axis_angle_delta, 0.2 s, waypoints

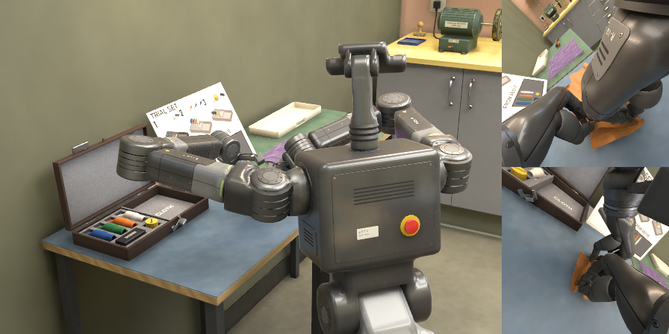R 415 110 24, 0 -1 -100, 87 50 0, 0, tips 15 41 125, 21 53 126, 4 49 125, -13 47 122, -28 49 109. L 493 140 28, 2 -2 -100, -67 74 -3, 0, tips 17 -32 123, 24 -46 124, 5 -42 123, -10 -43 56, -22 -42 51. Base. Camera -1264 649 862, 89 -26 -37, -29 -96 -2

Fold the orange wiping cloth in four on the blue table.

right position: -0.1 -0.1 -0.3; thumb: 0.6 4.2 -2.5; index: -0.3 -2.5 -1.3; middle: 0.1 -1.1 -0.6; ring: 0.0 0.1 0.0; little: 0.0 0.0 0.0
left position: 0.0 -0.1 -0.9; thumb: 0.4 -3.8 -1.9; index: -0.8 1.9 -1.0; middle: -0.2 1.5 -1.1; ring: 0.0 0.0 0.0; little: 0.0 0.0 0.0
base: 0.0 0.0 0.0
